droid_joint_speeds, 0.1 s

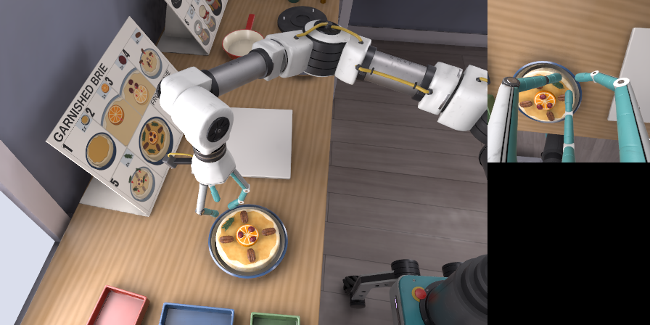R joints 110 28 -80 75 -89 103 -15, 666 -75 84, 0 0 -100, -47 -89 0, 28, tips 0 -21 199, 17 10 199, -18 11 199. Torso joints 159. Camera 548 341 841, 8 -58 -81, -100 -8 -5

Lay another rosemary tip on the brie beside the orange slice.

[-0.01, 0.38, 0.01, -0.18, -0.06, 0.03, -1.45, 0.83, 0.000, 0.000, 0.000, 0.000, 0.000, 0.000, 0.000, 0.000, 0.000, 0.000]
